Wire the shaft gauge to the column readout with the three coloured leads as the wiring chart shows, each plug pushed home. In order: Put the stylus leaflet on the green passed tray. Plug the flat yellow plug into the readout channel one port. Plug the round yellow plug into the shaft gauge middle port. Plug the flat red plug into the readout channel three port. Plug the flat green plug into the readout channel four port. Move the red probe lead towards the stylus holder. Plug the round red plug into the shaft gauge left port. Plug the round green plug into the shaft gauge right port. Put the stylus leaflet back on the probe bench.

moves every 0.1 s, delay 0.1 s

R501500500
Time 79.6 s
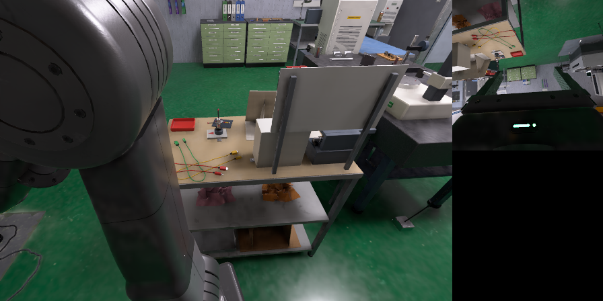C540 R393578342503561579400497506110e477512286

B501502500
B504507499
B509515498
B514523497
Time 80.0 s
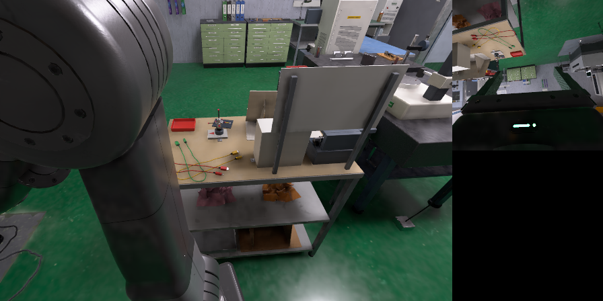C539 R393578342503561579400497506110e477512286

B518530496
B522536495
R499500501 B526542495
B529547494
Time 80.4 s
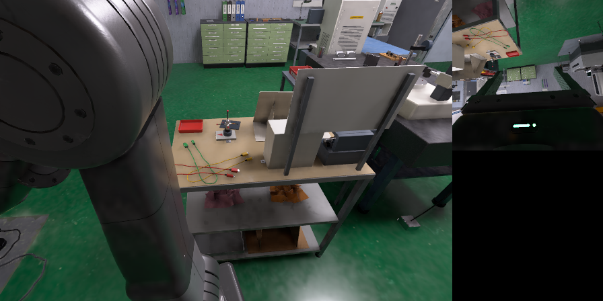C539 R393578342503561579400497506110e479512286

B531551493
B533555493
B535558492
B536559492
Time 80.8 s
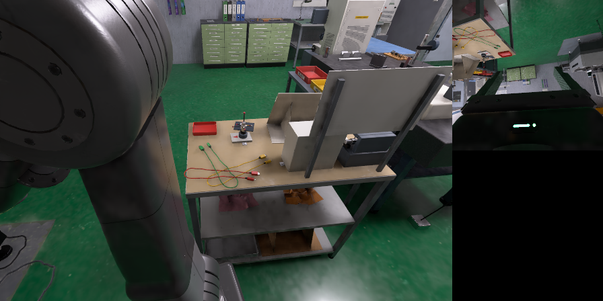C540 R393578342503561579400497506110e480512285

B536560492
B536560492
B536559492
B535556493
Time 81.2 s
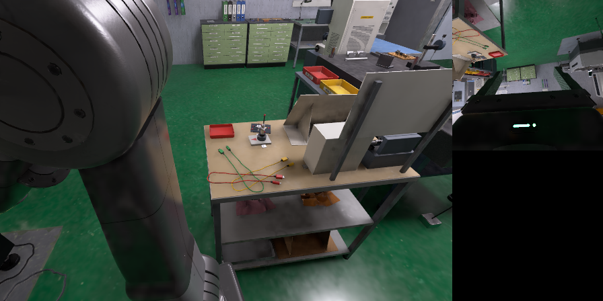C540 R393579342503561579400497506110e480512285

B533553493
B530550493
B527545494
B524540495
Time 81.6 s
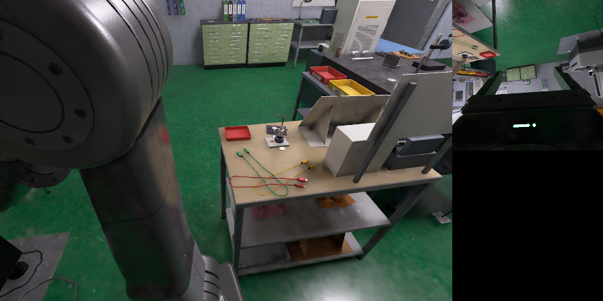C540 R394579342503561579400497506110e480512285

B520533496
B516527497
B512520497
B508512498
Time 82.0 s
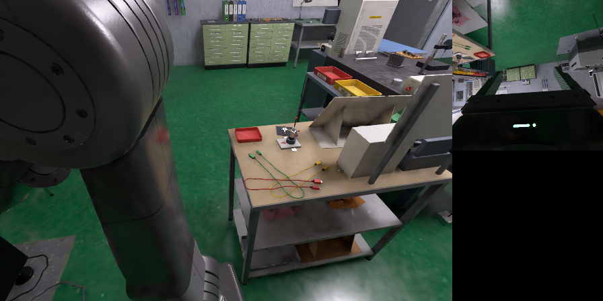C540 R394579342503561579400497506110e478512286

B503505499
B503504496
B508508489
B514515482
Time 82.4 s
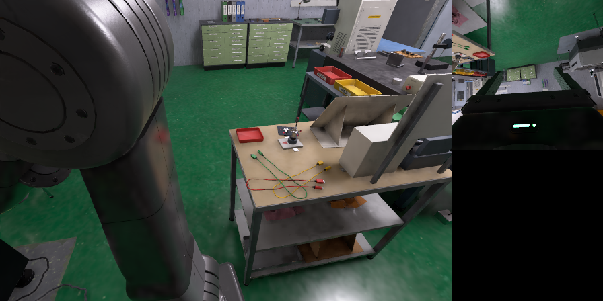C539 R393578342503561579400497506110e477512286

B520522474
B526527467
B532532460
B536536454
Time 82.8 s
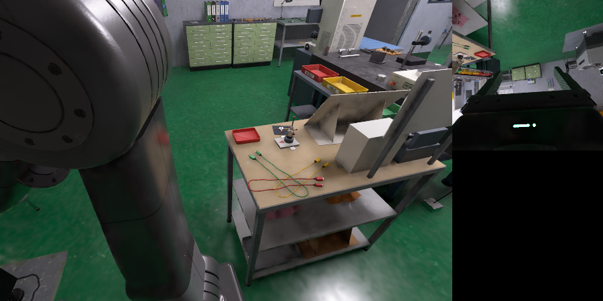C539 R393578342503561579400497506110e478512285

B540540449
B544544444
B547546441
B549548438
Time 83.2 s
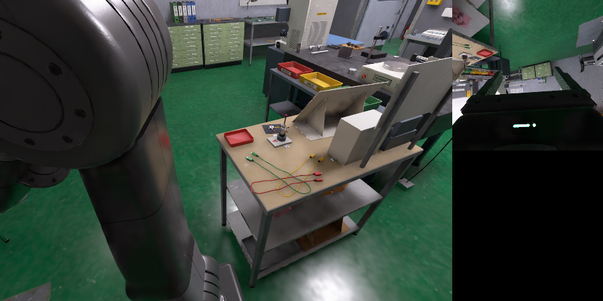C539 R393578342503561579400497506110e479512285

B550549437
B550549436
B550549437
B549548438
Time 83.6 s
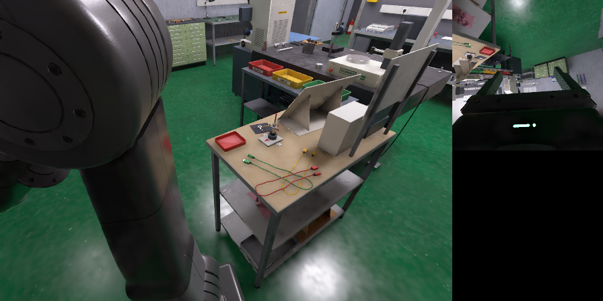C539 R393579342503561579400497506110e480512285

B547546441
B544544444
B540541448
B536537453
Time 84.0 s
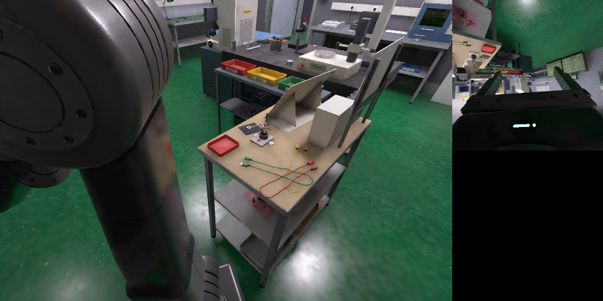C540 R394579342503561579400497506110e480512285

B532532460
B527527466
B521522473
B515516480
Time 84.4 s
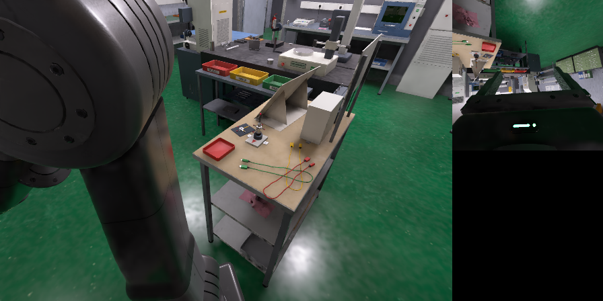C540 R394579342503561579400497506110e479512285

B509510488
hold
B503503498
B508507497
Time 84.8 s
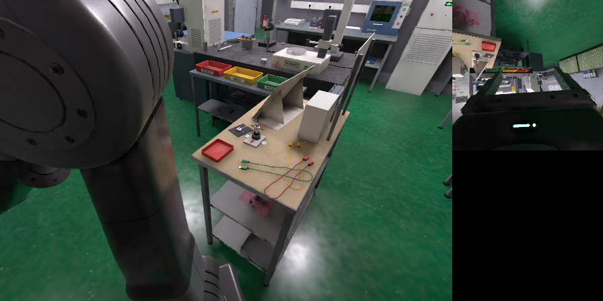C540 R394579342503561579400497506110e477512286

B514512495
B520517494
B525522492
B530526490
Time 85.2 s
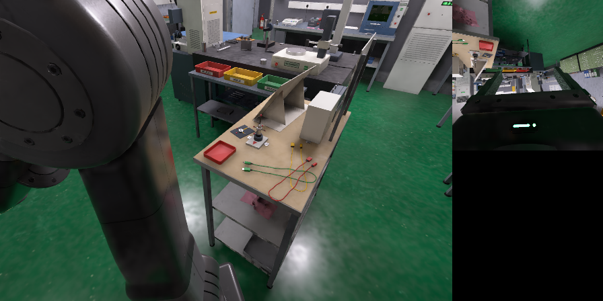C539 R393578342503561579400497506110e478512285

B535530488
B539534487
B543537486
B546539484
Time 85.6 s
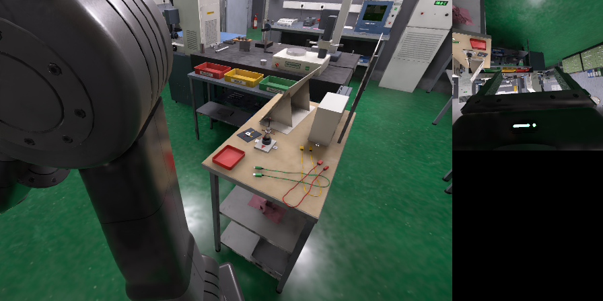C539 R393578342503561579400497506110e479512285

B549542483
B552544483
B554545482
B555546481
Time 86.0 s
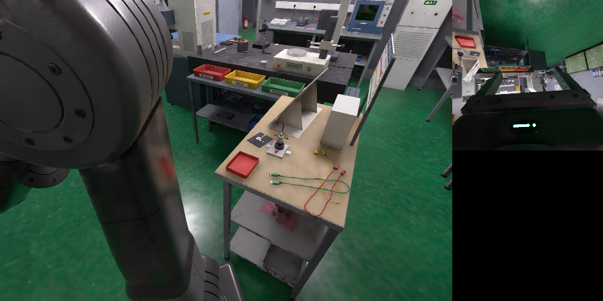C539 R393578342503561579400497506110e480512284

B555547481
B554547482
B554546482
B553545482
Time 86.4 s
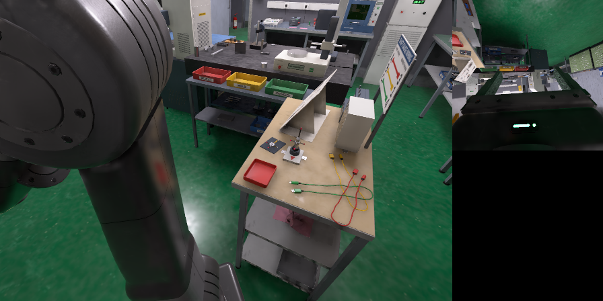C540 R393579342503561579400497506110e480512284

B551543483
B548541484
B545539485
B542536486
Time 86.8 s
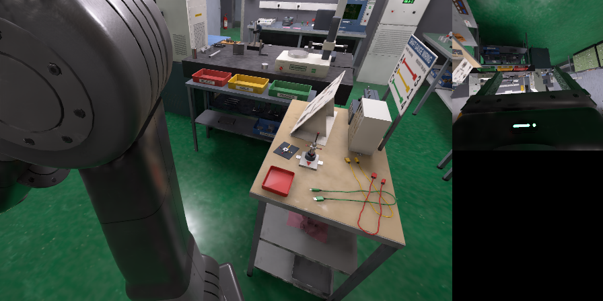C540 R393579342503561579400497506110e479512284

B538532487
B534528488
B529525490
B523521492
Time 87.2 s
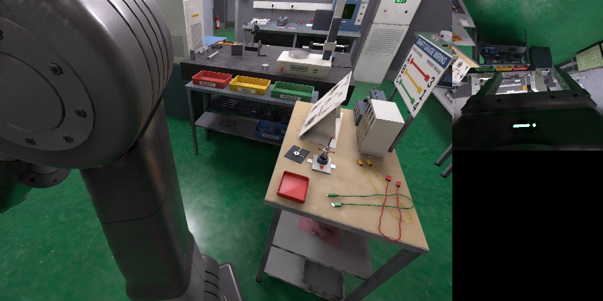C540 R394579342503561579400497506110e479512285

B518516494
B512510496
B507506498
B503503497
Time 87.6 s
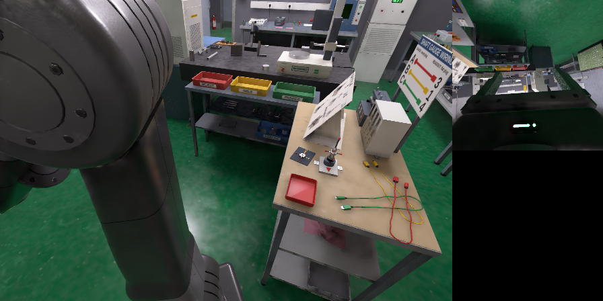C540 R394579342503561579400497506110e478512286

B506504492
B512507482
B519512472
B526516462
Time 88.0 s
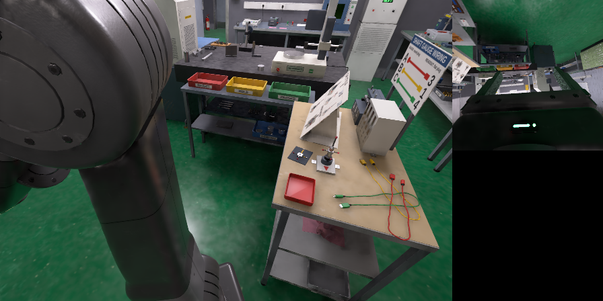C539 R393578342503561579400497506110e477512286

B533520453
B538522445
B543525438
B547527432
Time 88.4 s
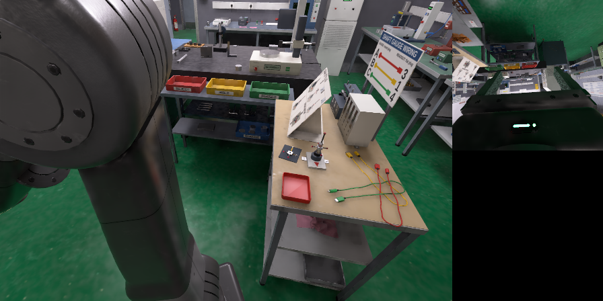C539 R393578342503561579400497506110e478512285

B551529427
B554530423
B556531420
B556532419
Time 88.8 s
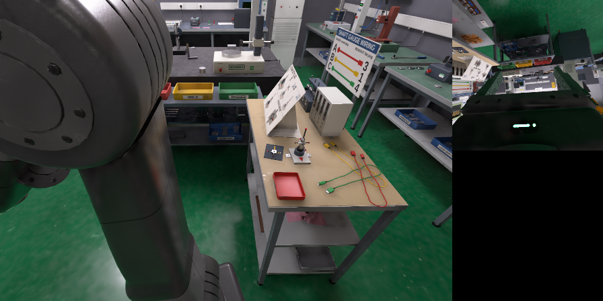C539 R393578342503561579400497506110e479512284

B556532420
B555531421
B553529424
B550528428
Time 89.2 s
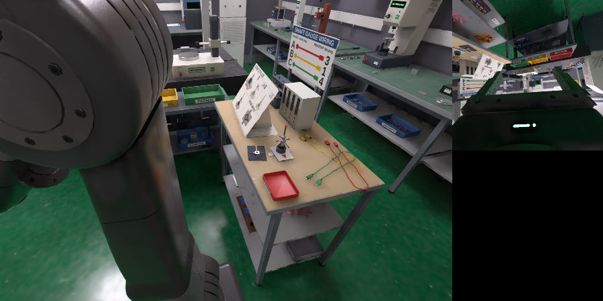C540 R394579342503561579400497506110e479512284

B546527433
B542524440
B536521447
B530518455
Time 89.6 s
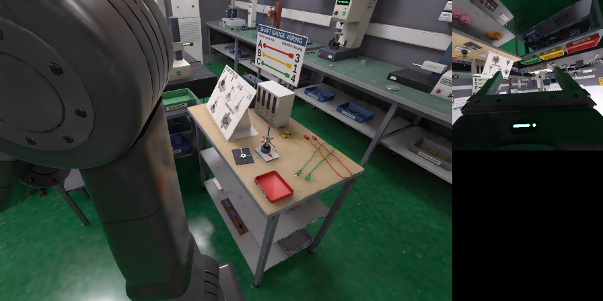C540 R394579342503561579400497506110e479512284

B524515464
B518511475
B511507485
hold
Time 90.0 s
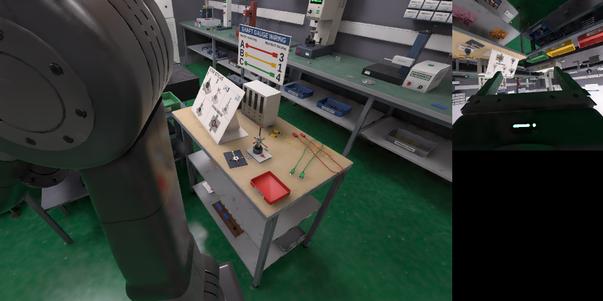C540 R394579342503561579400497506110e478512285

hold
B500500500
B503501498
B509503495
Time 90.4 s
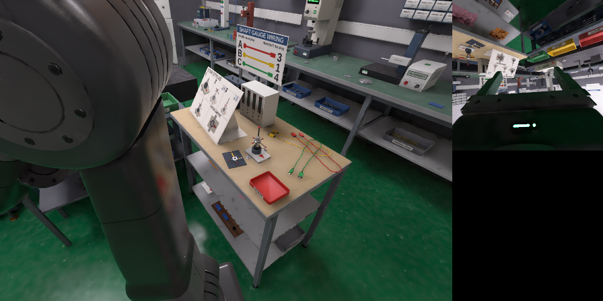C539 R393578342503561579400497506110e476512286

B517506492
B525509487
B533512483
B541514479
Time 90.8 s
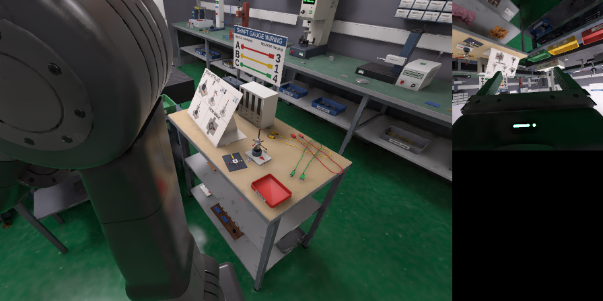C539 R393578342503561579400497506110e477512285

B548516476
B553517473
B558519470
B562520468
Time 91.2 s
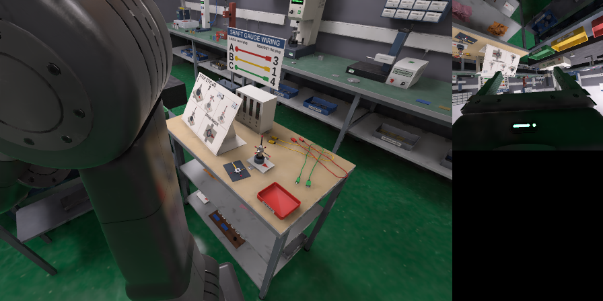C539 R393578342503561579400497506110e478512284

B564521467
B566521466
B567521465
B566521466
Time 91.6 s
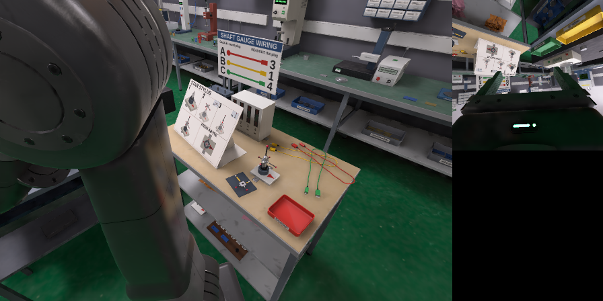C539 R393578342503561579400497506110e479512283

B564521467
B562520468
B558519470
B552518473
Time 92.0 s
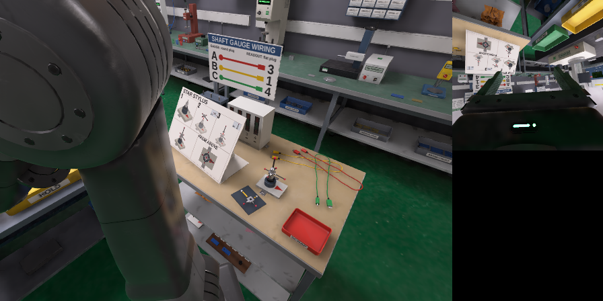C540 R394579342503561579400497506110e479512283

B546516476
B540513479
B533511483
B525508487
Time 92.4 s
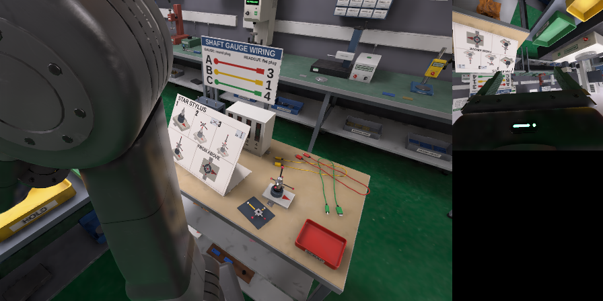C540 R394579342503561579400497506110e478512284

B516506492
B508503496
hold
hold
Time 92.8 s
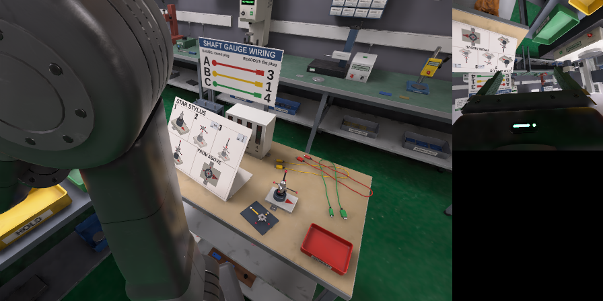C540 R394579342503561579400497506110e477512286

hold
hold
R505501505499503500460
R510503509499507499460
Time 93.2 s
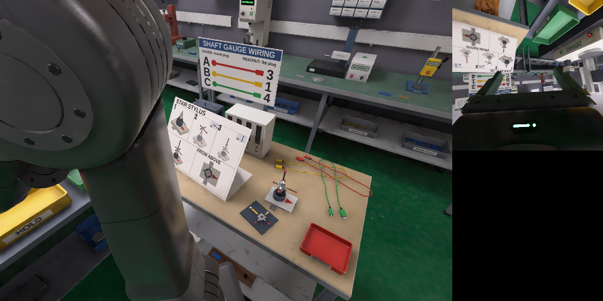C540 R394579342503561579400497506110e476512286

R516505514499511498460
R521506518498515498500
R526507521497519497460
R531508523497522496478
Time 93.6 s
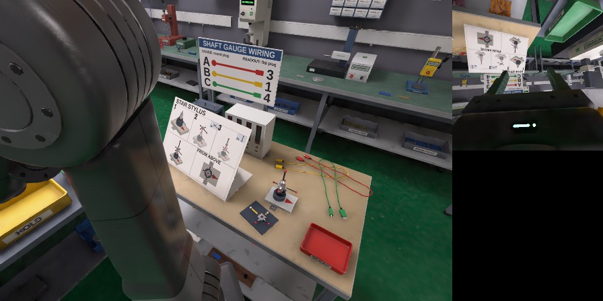C540 R401581349519563575403500525072e474512287

R534510524498524496500
R536510525498525496500
R536510524497526496500
R536509523497526497500
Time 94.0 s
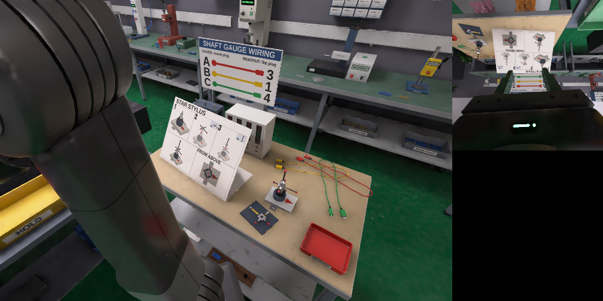C540 R416585359548564560418507557060e466513290

R535509522496526497500
R534510521496526498500
R534510521495526499500
R534510520495526500500
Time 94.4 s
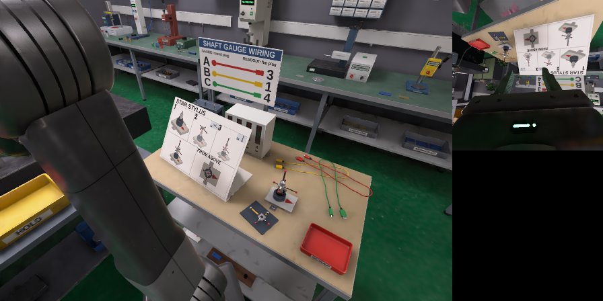C540 R430590368568565533447514583060e458515298

R533510520495526501500
R532509520495525502500
R532509521495525503500
R532509521495525504500
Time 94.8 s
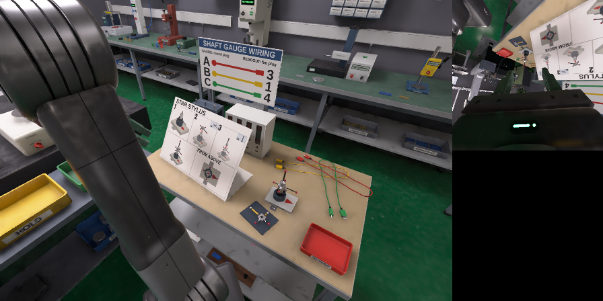C540 R444594377573568499482521596060e454518310

R531509520495525505500
R529508520495524507500
R526507519496523510500
R523506519498522513500
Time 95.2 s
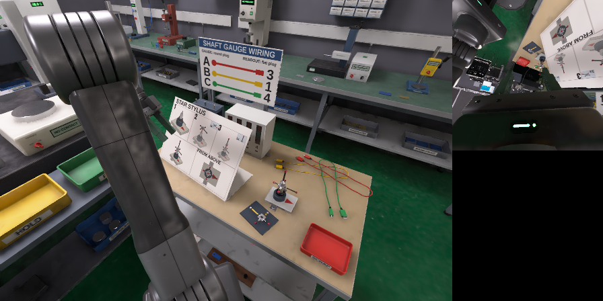C540 R457598386560573468515529595060e454522324

R520504518499520516500
R518502518500518518500
R515500519501517519500
R513498520502517520500
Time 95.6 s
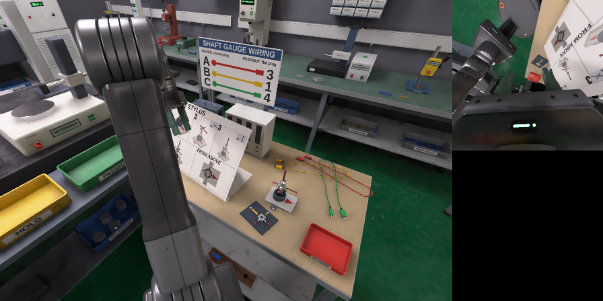C540 R465600395529584453535536586060e462525334

R511495522504516521500
R511493523506514521500
R511491524507514521500
R510490526508514521500
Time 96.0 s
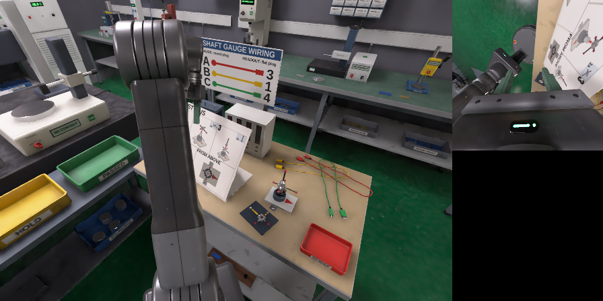C540 R470598405491589456541543580060e472526339

R511488529510513520500
R511488531510513520500
R512489533511514520500
R513493535511515519500
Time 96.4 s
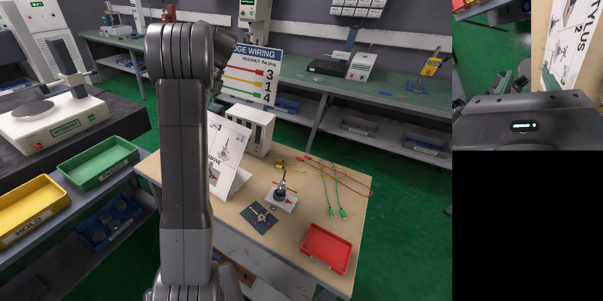C540 R474593418456586474543546578060e481527342

R513502536509516516500
R512511536507517514500
R509517531504515511500
R506518523502512507500
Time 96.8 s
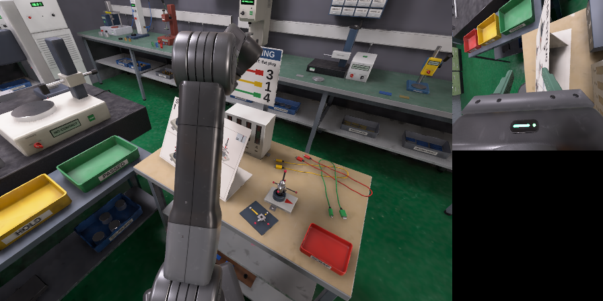C540 R480595434434575497550548572060e490531347

R503516516501509504500
R502511509500506502500
R501506503500503501500
R500502500
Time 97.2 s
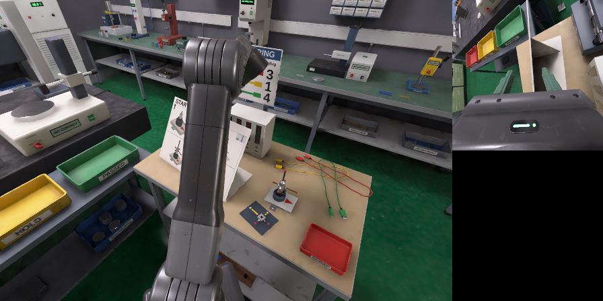C540 R482601441430571505556550566060e494535351

hold
hold
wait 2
R498498497
hold
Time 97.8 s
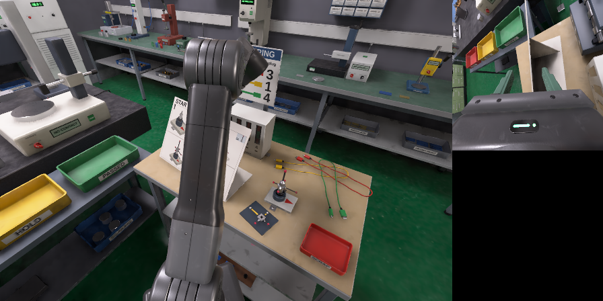C540 R482602441430571505556550566060e494535351

hold
hold
R498506498
R496514497
R493521498
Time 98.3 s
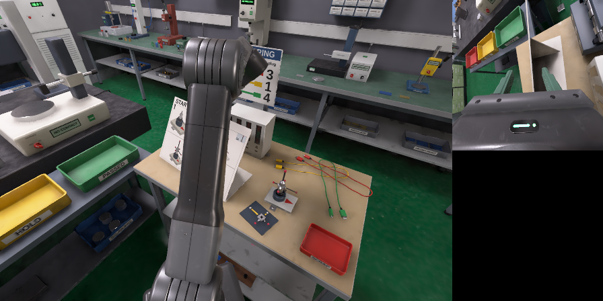C540 R481602440430571505556550566060e494535351

R490524498
R488522499
R488517499500500500480
R491512499
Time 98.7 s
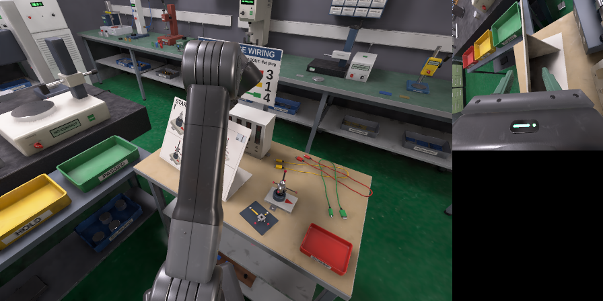C540 R478612440430571505556550566060e493536353

R494508499
R496503498
hold
hold
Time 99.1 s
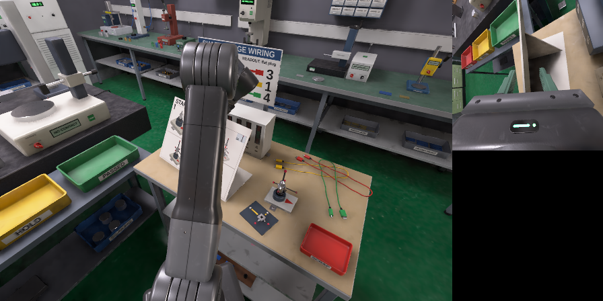C540 R475616440429571505555551566040e492537354

R500499499500500500460
hold
hold
hold
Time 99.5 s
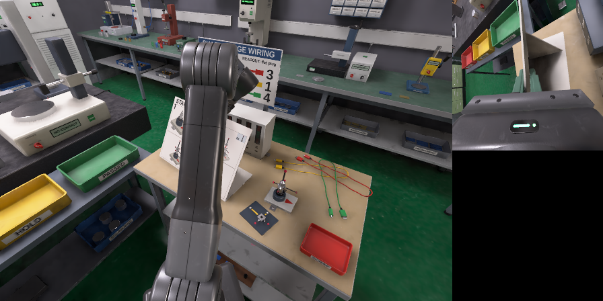C540 R475616440430571505556550566003e492537354

R499500499
R499500499500500500500
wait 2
R499495498
R498489498
R494481498
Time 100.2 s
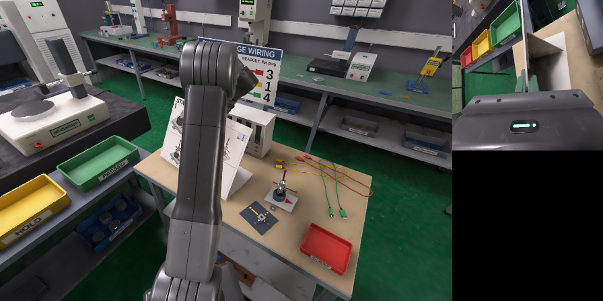C540 R475615440430571505556550566003e491537354

R489478498
R478481500
R468488502500501501500
R458494503500503501500
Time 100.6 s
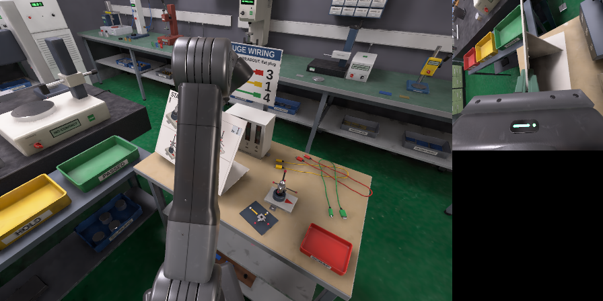C540 R468608440430571506556550566003e489534351

R454497503500506500500
R454498502500511500500
R457498501499516500500
R462498500499518500500
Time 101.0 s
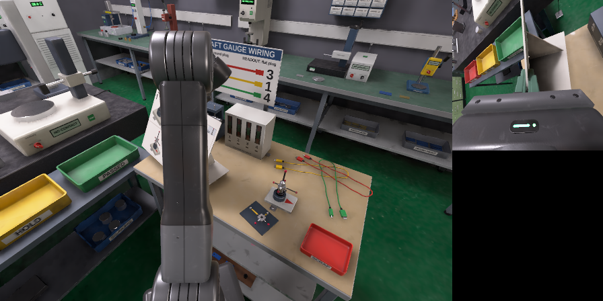C540 R449607442431571515564550558003e481531347

R466498500499518500500
R468498500499519501500
R468498499499519501500
R467498498500518500500
